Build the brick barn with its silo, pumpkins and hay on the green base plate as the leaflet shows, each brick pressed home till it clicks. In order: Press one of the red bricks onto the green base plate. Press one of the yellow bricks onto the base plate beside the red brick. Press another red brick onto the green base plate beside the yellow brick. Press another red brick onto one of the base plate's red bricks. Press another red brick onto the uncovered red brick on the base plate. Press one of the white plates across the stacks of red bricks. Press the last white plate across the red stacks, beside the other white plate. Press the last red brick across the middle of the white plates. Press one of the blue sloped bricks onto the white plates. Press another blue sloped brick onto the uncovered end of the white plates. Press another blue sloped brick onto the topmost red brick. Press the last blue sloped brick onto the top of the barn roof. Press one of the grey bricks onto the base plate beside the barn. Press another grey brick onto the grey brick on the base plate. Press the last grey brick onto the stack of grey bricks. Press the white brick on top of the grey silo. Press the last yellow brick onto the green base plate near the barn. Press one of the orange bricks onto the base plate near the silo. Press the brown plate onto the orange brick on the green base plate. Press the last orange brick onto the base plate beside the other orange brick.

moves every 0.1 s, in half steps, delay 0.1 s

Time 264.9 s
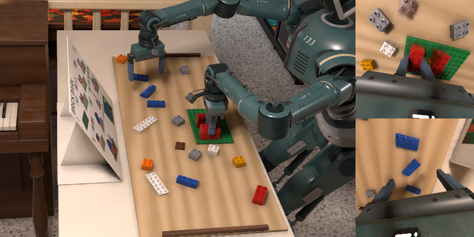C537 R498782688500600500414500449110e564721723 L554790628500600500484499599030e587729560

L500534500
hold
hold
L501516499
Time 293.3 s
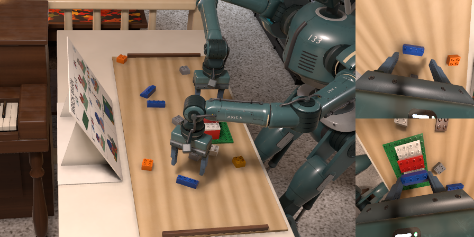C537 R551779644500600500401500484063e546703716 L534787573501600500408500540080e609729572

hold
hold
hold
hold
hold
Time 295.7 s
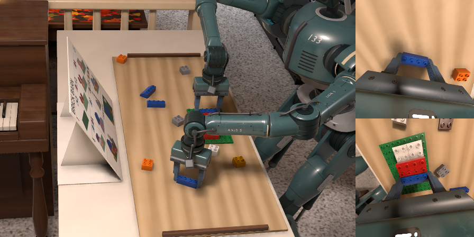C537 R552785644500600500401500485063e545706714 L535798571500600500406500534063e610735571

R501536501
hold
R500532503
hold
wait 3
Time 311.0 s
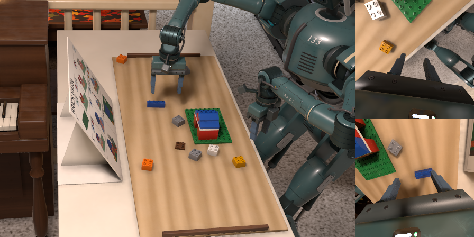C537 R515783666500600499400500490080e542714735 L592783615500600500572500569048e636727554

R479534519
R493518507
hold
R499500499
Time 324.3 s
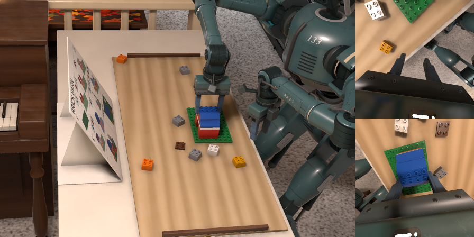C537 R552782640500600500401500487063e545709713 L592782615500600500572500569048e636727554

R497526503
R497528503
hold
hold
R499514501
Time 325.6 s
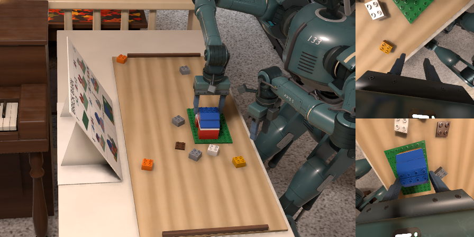C537 R552782640500600500401500487072e545710713 L592782615500600500572500569048e636727554

hold
R500500500
R500500500500500500460
R500500500500500500460
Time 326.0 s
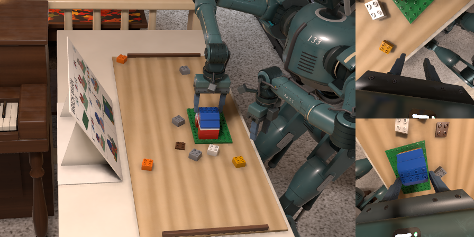C537 R552781640500600500401500487071e545709713 L592782615500600500572500569048e636727554

R500500500500500500460
R500500500500500500490
R500502500500500500490
R500508500500500500490
R500516500
R500526500
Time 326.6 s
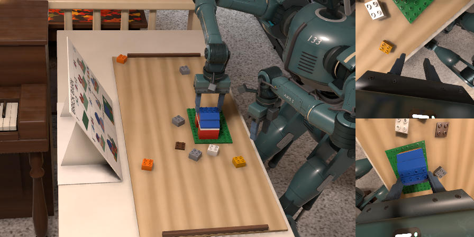C537 R552781640500600500401500487062e545709713 L592782615500600500572500569048e636727554

R500532500
R500530500
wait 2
R500516500
R500504500501500499512
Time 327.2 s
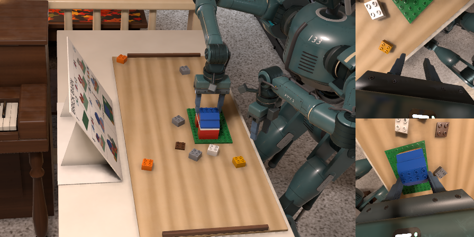C537 R552781640500600500401500487062e545709713 L592782615500600500572500569048e636727554

R501502501
R501500501
hold
R500494500
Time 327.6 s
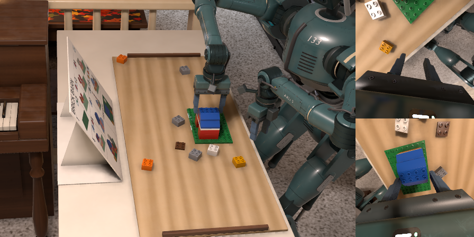C537 R552781640500600500401500487074e545709713 L592783615500600500572500569048e636727554

R500478500
R498458507 L499498501
R491452543500498500500 L488482505
R484458583500494500500 L472466514
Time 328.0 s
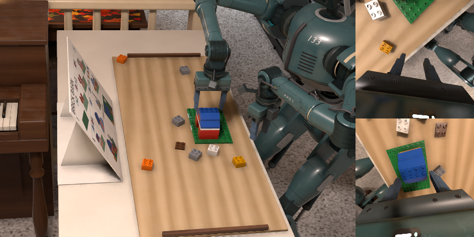C537 R552777641500600500401500487074e545707714 L592782615500600500572500569048e636727554

R475478615500490500500e495482616 L443454530
R475496626500490500474 L419450542
R473508630500490500500 L399452549
R473514630500490500500 L390460555e409470570
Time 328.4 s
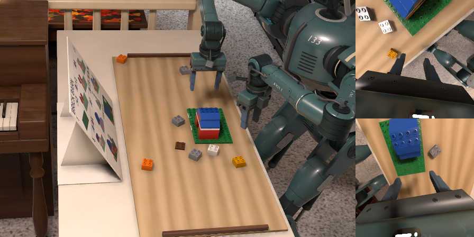C537 R547771662500600500402500481073e544704736 L581774620500600500572500569048e625723560

R473520630501490499500e529524626 L387470557
R475522632503490500500e539526622 L384480560
R475524629503490500500e547530617 L384496560
R476530628501490499500 L383512559
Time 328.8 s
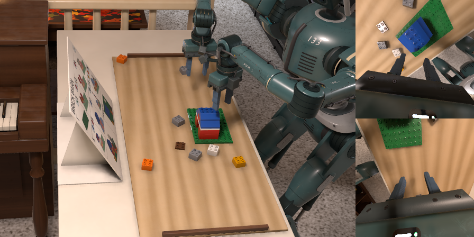C537 R542775689500600499403500474048e550709763 L557766632501600500572499569048e606718576

R475534626500490500500 L390538555
R475538623501492501500 L399560549
R480540608503492500500 L426578535
R482538587501494499500 L454584521
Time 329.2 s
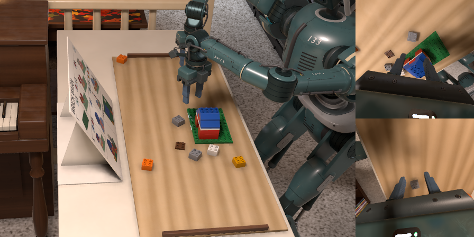C537 R537782715500600499405499468048e563719786 L535773644501600500572499569048e593721597

R486534559501496499500 L477574508
R491530535501498501500 L490556504
R498518515501498501500 L497530500
R500508506
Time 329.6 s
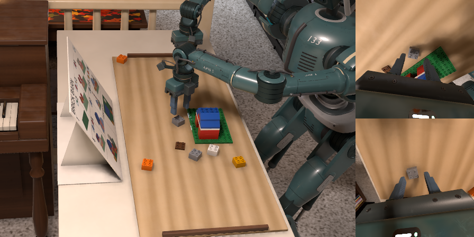C537 R534789729500600500407500464048e571724793 L528787647501600500572500569048e590730604

hold
hold
L499516496
L497530494500502500500
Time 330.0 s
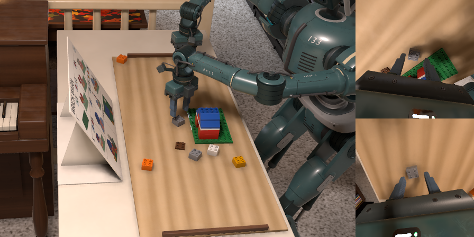C537 R534790730500600500407500464048e572724794 L528788647500600500572500569048e590730604

L499538496e501512501
L500534500
L503526500
L500518500
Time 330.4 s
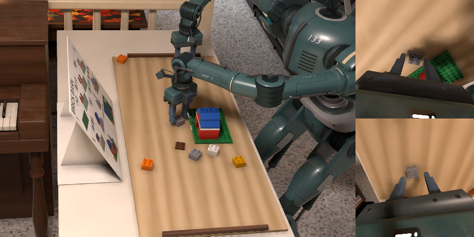C537 R534790730500600500407500464048e572723794 L528795646500600500573500568048e590733604

hold
L500502500
hold
L500500500500500500460
L500500500500500500460
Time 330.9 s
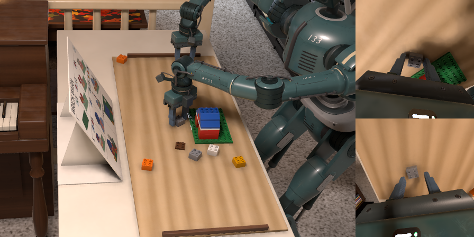C537 R534790730500600500407500464048e572723794 L528797646500600500573500568048e590734604

L500500500500500500460
L500500500500500500461
hold
hold
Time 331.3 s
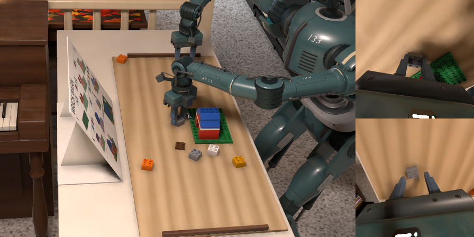C537 R534790730500600500407500464048e572723794 L528797646500600500573500568031e590734604

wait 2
L500478500
L501450501
L504418504501506501500
L512402510500514500500
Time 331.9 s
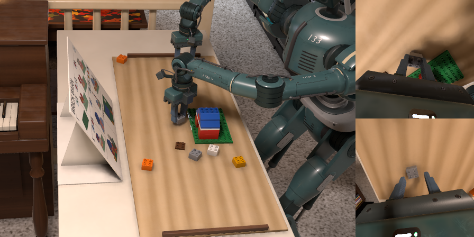C537 R534790730500600500407500464048e572723794 L528793646500600500573500568030e590732604

L530408524500532500500
L546432539500550500500e503458492
L556488546500560500500
L556538546501562499500
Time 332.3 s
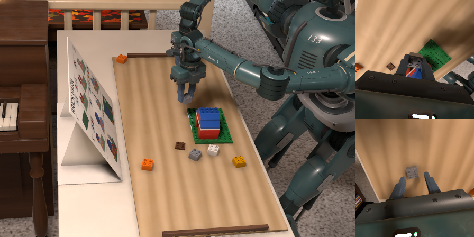C537 R534790730500600500407500464048e572724794 L534775651499600500586501551030e591723601

L548572537500550497500
L531578525500534500500
L519566515500518500500
L508548506500508500500
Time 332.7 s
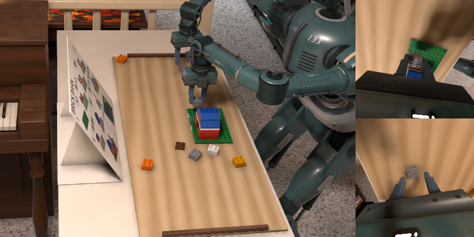C537 R534790730500600500407500464048e572724794 L543786659500600500599500517030e591729600

L503524503
L500508500
hold
hold
R506514500 L501510501
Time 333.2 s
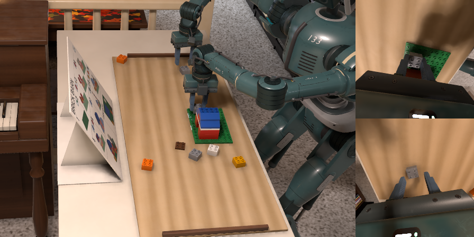C537 R534790730500600500407500464048e572724794 L544793660500600500599500514030e591732601

R511528500500498500500 L503520503501502499500
R510536502 L501518504
R503534500 L497506503
R500526500 L497502500
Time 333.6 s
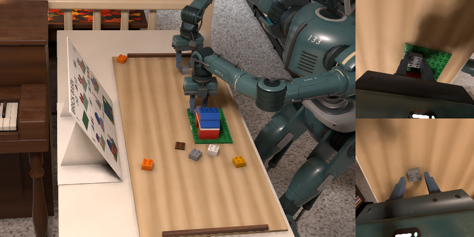C537 R535794730500600500407500463048e572725794 L545795660500600500599500513030e591734601

R500516500 L499502496
R500508500 L503502494
R500502500500500500460 L506502500
R500500500500500500460 L501504504e498494504
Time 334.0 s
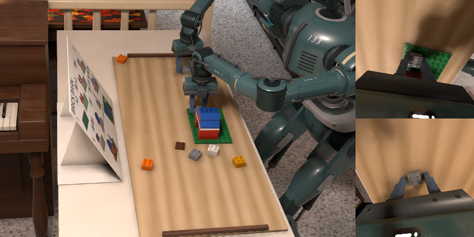C537 R535798730500600500407500463048e571725793 L545795660500600501599500513030e591734601

R500500500500500500460 L497504506
R500500500500500500465 L497504500
L500506494
L502520496
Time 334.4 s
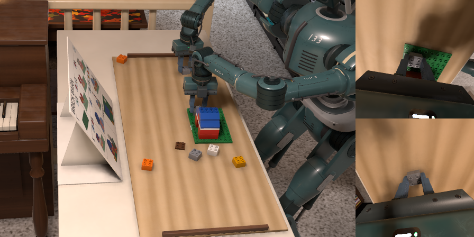C537 R536798730500600500407500463031e571725793 L545795660500600500599500513030e591733601

L501532499
L500530500
hold
hold
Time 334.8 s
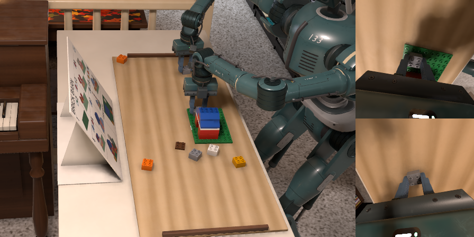C537 R536798730500600500407500463030e571725793 L545796660500600500599500513030e591734601

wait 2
R496502498
hold
R494502500
hold
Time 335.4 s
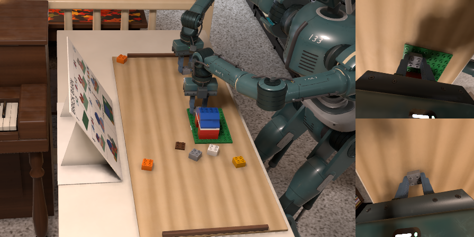C537 R536798730500600500407500463030e571725793 L545796660500600500599500513030e591734601

hold
hold
L500516500
L500504500500500500512
L500500500
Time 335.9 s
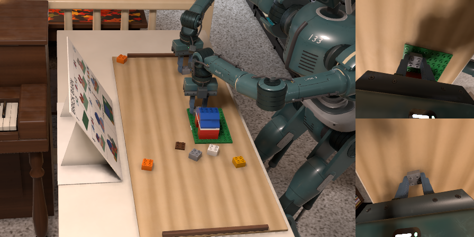C537 R535798730500600500407500463030e571725793 L545796660500600500599500513030e591734601

hold
hold
R501498499 L500496500
R502478496 L499478499
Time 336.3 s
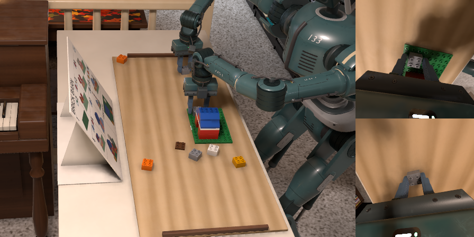C537 R535798730500600500407500463030e571725793 L545796660500600500599500513042e591734601

R502456485500502500500 L499452499
R508448447500506500500 L499420490500504500500
R513454404500510500500 L498402477499508499500
R517464376500512500500e419460414 L494400449500516500500e514444468
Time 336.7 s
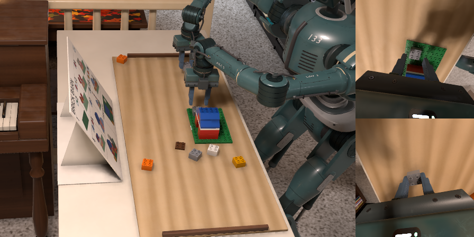C537 R536790722500600500406500466030e569723791 L544784659500600500599500511042e591729600

R517474368500514500500e419458397 L492414420500524500506e522452450
R517480365500514500500e424464385 L492444396501534499500e534472436
R519488363499514499500e434474378 L492476382501538499500e538492432
R519494361497514500500e445482372 L490506376500540500500e542508434
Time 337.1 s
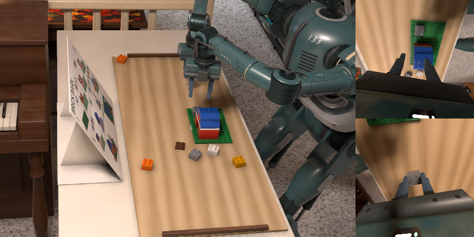C537 R540784695500600501403500475030e552715770 L543768641500600500600500491048e596720590

R519500363497514500500e457488371 L490528376500540500500e541518441
R517508376497512500500 L490546382500538500500e536528448
R513516399500510500500 L491558389500536500500e533532456
R509524430499508501500 L493564409499530501500e527530467
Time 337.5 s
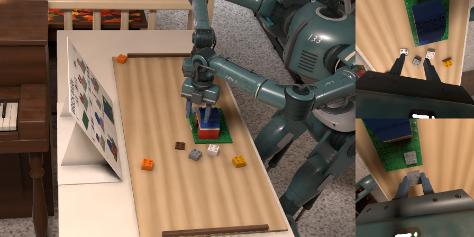C537 R544785668500600501401500485030e543712743 L541775616500600501593500464048e604723577

R505526458 L496564430499524501500e522530477
R501518483 L498554459500516500500e509524489
L498540477
L500522492
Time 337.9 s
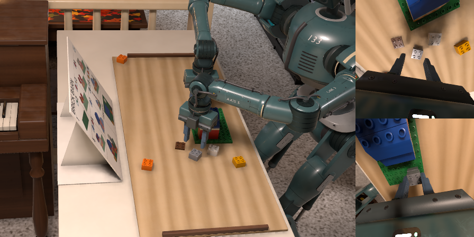C537 R545789660500600500401500487030e542714732 L540787603500600501587500450048e608729572

L500506497499500501500
hold
hold
hold
hold
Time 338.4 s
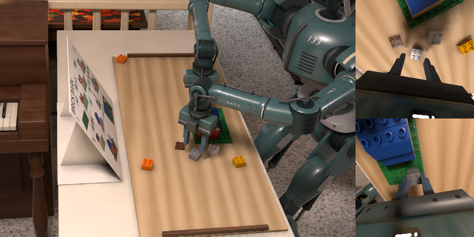C537 R544789660500600500401500487030e542715732 L540789602500600500587500450048e609730572

hold
R503500500
hold
R500500500
hold
L501504501
R501510501 L507514502
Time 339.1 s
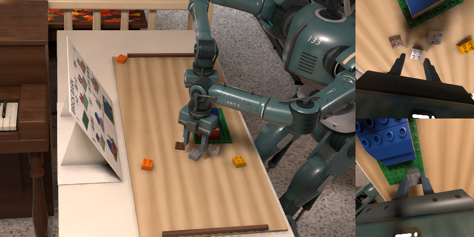C537 R545789660500600500401500487030e542715733 L540789602500600500587500450048e609730572

R504516502 L511528500
R506514500 L508536500500502500500
R506506497500502500500 L503534500
R504504502 L500526500
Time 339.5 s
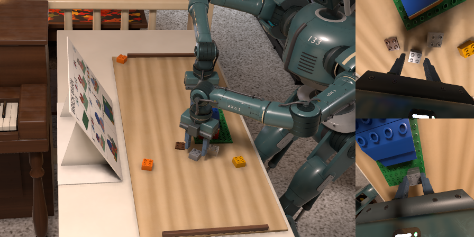C537 R545791660500600500401500487030e541716732 L542793602500600500586500450048e610733571

R500504506 L500516500
R496504504
R494504500 L500502500500500500460
R497504497 L499500499500500500460
